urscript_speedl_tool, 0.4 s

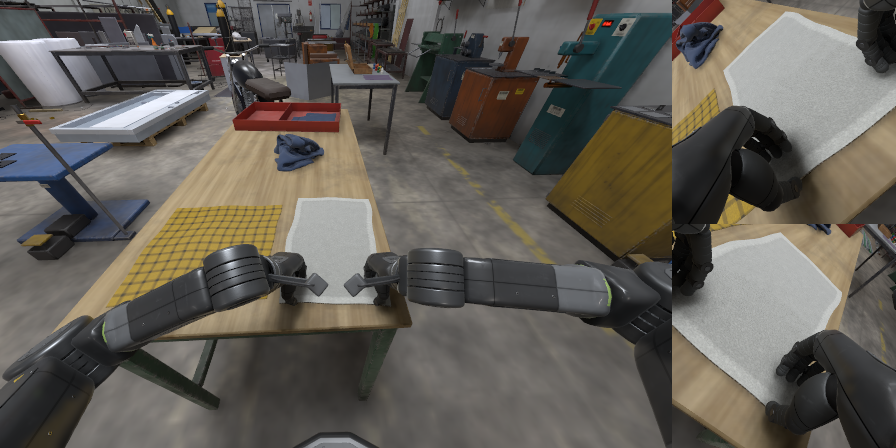R 85 445 271, -6 100 -2, -17 0 98, 31, tips 15 23 125, 21 70 125, 4 70 125, -12 71 122, -28 73 109. L -87 444 270, 6 100 -1, -16 0 -99, 31, tips 15 -24 124, 21 -69 125, 4 -70 125, -12 -71 122, -27 -73 109. Base. Camera 1268, 0 67 74, 100 0 0

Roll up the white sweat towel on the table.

speedl(in_tool([-0.003, 0.000, 0.012, -0.01, -0.02, -0.01]), a=5) # right
rq_move(172) # right
set_thumb([0.000, 0.000, 0.000]) # right
set_index([0.000, 0.000, 0.000]) # right
set_middle([0.000, 0.000, 0.000]) # right
set_ring([0.000, 0.000, 0.000]) # right
set_little([0.000, 0.000, 0.000]) # right
speedl(in_tool([-0.001, -0.001, 0.012, 0.01, -0.02, 0.01]), a=5) # left
rq_move(173) # left
set_thumb([0.000, 0.000, 0.000]) # left
set_index([0.000, 0.000, 0.000]) # left
set_middle([0.000, 0.000, 0.000]) # left
set_ring([0.000, 0.000, 0.000]) # left
set_little([0.000, 0.000, 0.000]) # left
set_base([0.000, 0.000, 0.000])
